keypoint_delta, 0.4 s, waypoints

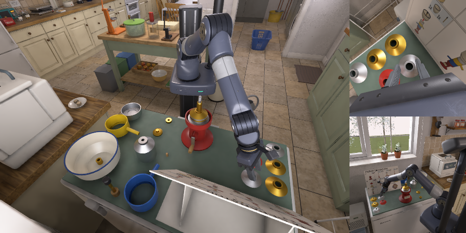R 273 581 290, 32 90 -28, -67 0 -74, 42. Base. Camera 645, -3 69 72, 100 5 0

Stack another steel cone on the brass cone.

R500522502497499494503498501
